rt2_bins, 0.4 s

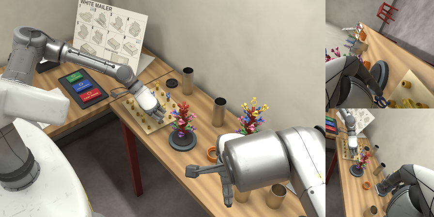R 388 -196 389, 0 0 -100, 71 70 0, 104, tips 9 -10 133, 25 112 135, 7 113 135, -11 113 131. L 579 287 46, 42 -16 -89, 16 98 -10, 13, tips 15 -30 135, 16 -72 135, 7 -47 80, -10 -43 71. Base. Camera 69 -405 960, 43 56 -71, 77 -64 -3

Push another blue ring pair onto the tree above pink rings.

0 128 128 128 128 128 128 0 128 128 128 128 128 128 128 128 128 128 128 128 128 128 128 128 128 128 242 129 123 128 128 131 128 128 128 128 128 128 128 128 128 128
